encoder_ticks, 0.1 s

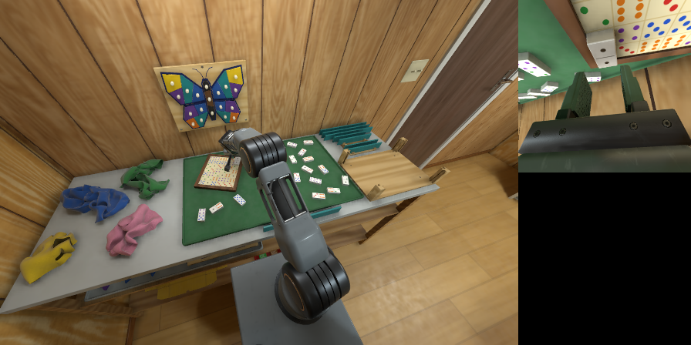R joints -10 51 74 -30 33 -125, 699 64 70, 46 -19 -87, 39 92 0, 40. Torso joints 484. Base. Camera 16 145 689, 64 -19 -75, -28 -96 0
1932,2627,2892,1709,2424,630,40,484,0,0,2048

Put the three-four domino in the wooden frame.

1962,2608,2895,1736,2445,601,42,483,0,0,2048
